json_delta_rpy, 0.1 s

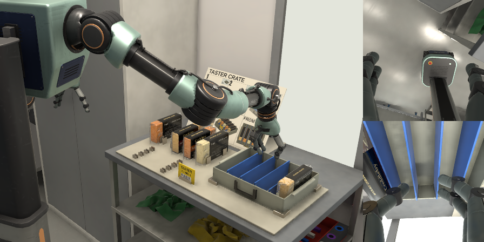R 451 -639 145, 22 -9 -97, 39 92 0, 43, tips 0 -30 145, 12 30 147, -12 30 147. L 524 214 161, -1 1 -100, 0 -100 -1, 126, tips 0 75 145, 12 -74 147, -12 -74 147. Base. Camera -911 -841 843, 86 33 -40, 36 -93 1

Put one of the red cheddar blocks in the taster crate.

{"right": {"position": {"x": 12.3, "y": 25.3, "z": -0.3}}}
